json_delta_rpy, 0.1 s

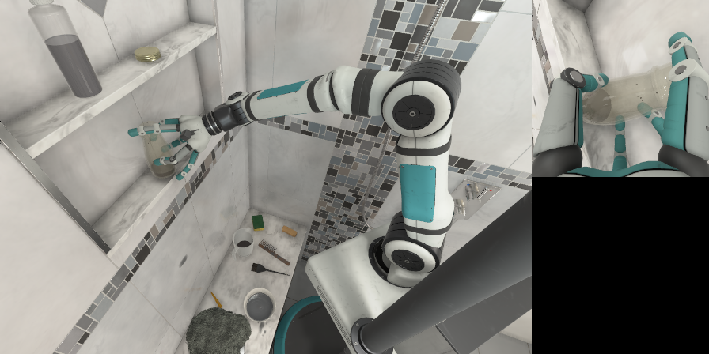R 531 496 921, 16 90 -40, 99 -17 0, 67, tips 0 -42 146, 96 -30 141, 21 32 145, -26 35 146, -89 -29 145. Camera -66 466 1400, 61 -30 -74, -41 -91 3

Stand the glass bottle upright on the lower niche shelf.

{"arm": {"position": {"x": 1.1, "y": 1.3, "z": -1.2}, "grip": 0.33}}
